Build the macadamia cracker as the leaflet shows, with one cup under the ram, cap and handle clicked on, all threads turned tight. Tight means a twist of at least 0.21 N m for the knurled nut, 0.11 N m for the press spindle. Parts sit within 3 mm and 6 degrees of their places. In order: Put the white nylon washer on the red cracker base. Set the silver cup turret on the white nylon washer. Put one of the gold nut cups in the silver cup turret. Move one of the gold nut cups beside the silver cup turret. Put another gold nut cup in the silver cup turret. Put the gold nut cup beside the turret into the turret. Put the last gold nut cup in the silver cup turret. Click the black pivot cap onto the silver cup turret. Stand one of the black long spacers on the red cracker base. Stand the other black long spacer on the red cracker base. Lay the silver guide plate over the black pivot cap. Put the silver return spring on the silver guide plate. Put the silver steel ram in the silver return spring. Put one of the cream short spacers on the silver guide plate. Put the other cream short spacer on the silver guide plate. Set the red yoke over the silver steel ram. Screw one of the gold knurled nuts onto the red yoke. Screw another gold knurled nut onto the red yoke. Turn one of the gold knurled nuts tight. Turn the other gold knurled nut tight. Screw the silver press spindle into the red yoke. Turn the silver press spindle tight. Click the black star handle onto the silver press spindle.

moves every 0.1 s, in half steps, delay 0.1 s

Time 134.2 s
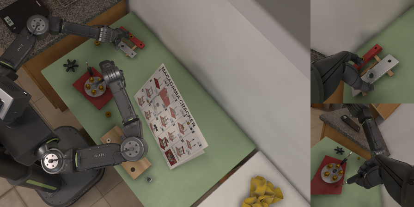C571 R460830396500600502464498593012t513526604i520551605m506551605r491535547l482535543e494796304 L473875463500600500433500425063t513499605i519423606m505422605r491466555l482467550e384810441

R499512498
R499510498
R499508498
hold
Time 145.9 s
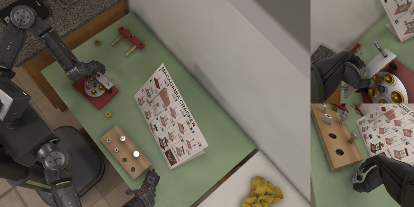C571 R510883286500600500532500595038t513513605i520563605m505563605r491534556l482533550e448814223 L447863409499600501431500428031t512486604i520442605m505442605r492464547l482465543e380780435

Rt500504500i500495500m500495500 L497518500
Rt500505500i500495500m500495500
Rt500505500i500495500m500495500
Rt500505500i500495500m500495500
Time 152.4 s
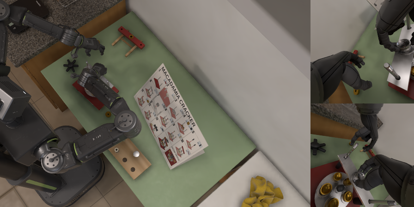C571 R447861408500600500532500595019t513522604i520554605m505554605r492535548l482534543e488801329 L441861438500600500403500476048t512491605i520430606m505431605r492467555l482467550e348794447

R499498498t500509498i500495499m500496499
R499496498t500499500i500499500m500499500
R499494498i500501500m500501500
R502488496t500499500i499502500m500502500
R510474487500498500500t500499500i500503500m500503500
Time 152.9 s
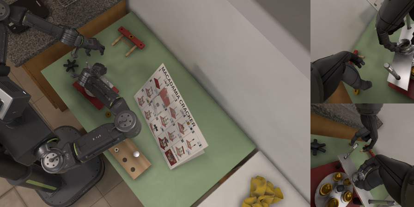C571 R447860408500600500532500595022t512520605i520554605m505554605r492535548l482534543e487801329 L441861438500600500403500476048t512491605i520430606m505431605r492467555l482467550e348794447

R525460476500494500500t500498500i500503500m500503500
R552466453500490500500t500492500i500509500m500509500r500500502l500499502e528480424
R579478432500488500500t500488500i500513500m500514500r500499503l500499504e536490392
R599494415500488500500t500486500i500515500m500516500e538500368
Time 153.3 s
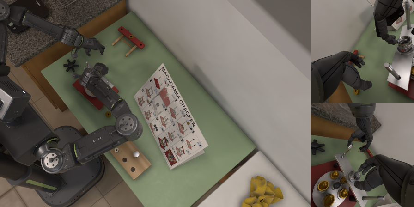C571 R450856406501600500529500596030t512517605i520560606m505559605r492535548l482534544e489798324 L441861438500600500403500476048t512491605i520430606m505431605r492467555l482467550e348794447

R607500409500486500500r500499505
R606506405500486500500r500500504l501500501
R601508401500486500500l501500501
R594512396500486500500i500501500r500500502l500500501
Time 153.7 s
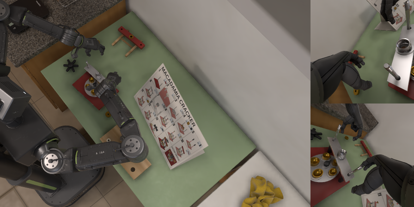C571 R467855392500600500522500598058t512504605i520574606m505575605r492533554l482533547e495799302 L442861438500600500403500476048t512491605i520430606m505431605r492467555l482467550e348794447

R589514392500488500500l500500501e489522363
R581516386500488500500l500500501
R573518382500488500500l500500501
R561520376l500500501
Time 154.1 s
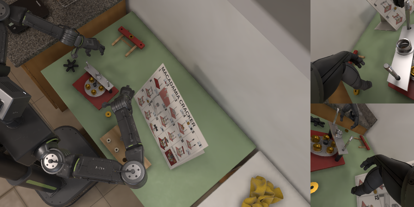C571 R482857375500600501515499599060t512503604i520575606m505575605r492533555l482533549e494803278 L442861437500600500403500476048t512491605i520430606m505431605r492467555l482467550e348794447

R553520372497494500500
R542516367
R530512364
R518508361498502501500
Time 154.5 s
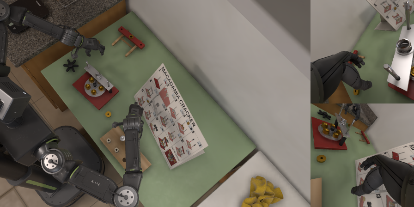C571 R492861355500600501510499599060t512503604i520575606m505575605r492533555l482533550e486809257 L442861437500600500403500476048t512491605i520430606m505431605r492467555l482467550e348794447

R511508359498506501500
R506506362e394540397
R504506369497508500500e395542414
R503504388
